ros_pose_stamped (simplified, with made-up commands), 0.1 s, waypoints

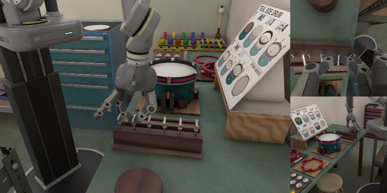R 560 39 110, -9 -5 -99, -85 -52 10, 2, tips 0 -14 175, 30 109 170, 0 11 177, -30 108 170. Base. Camera 954 -342 468, -59 65 -47, 75 66 -2
pose: {position: {x: 0.5598, y: 0.0394, z: 0.1100}, orientation: {x: 0.870, y: -0.490, z: -0.027, w: 0.044}}
gripper: {position: 0.0017}
thumb: {thumb_x: 0.0000, thumb_y: -0.0143, thumb_z: 0.1752}
index: {index_x: 0.0303, index_y: 0.1089, index_z: 0.1697}
middle: {middle_x: 0.0000, middle_y: 0.0107, middle_z: 0.1772}
ring: {ring_x: -0.0303, ring_y: 0.1082, ring_z: 0.1701}
base: {forward: 0.0000, left: 0.0000, turn_left: 0.000}

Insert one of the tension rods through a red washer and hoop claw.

pose: {position: {x: 0.5598, y: 0.0394, z: 0.1101}, orientation: {x: 0.873, y: -0.486, z: -0.027, w: 0.040}}
gripper: {position: 0.0004}
thumb: {thumb_x: 0.0000, thumb_y: -0.0006, thumb_z: 0.1694}
index: {index_x: 0.0303, index_y: 0.1092, index_z: 0.1690}
middle: {middle_x: 0.0000, middle_y: -0.0092, middle_z: 0.1673}
ring: {ring_x: -0.0303, ring_y: 0.1097, ring_z: 0.1693}
base: {forward: 0.0005, left: 0.0000, turn_left: 0.000}
